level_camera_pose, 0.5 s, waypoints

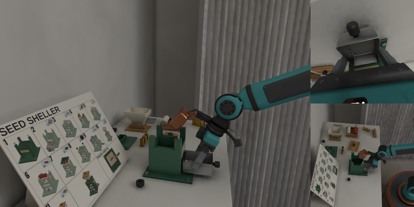R 149 397 744, -41 90 11, -25 0 -97, 87. Camera 446, 0 25 97, 100 -1 0
R537599436459590511475500403087

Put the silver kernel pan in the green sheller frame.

R531601438459590511475500403077
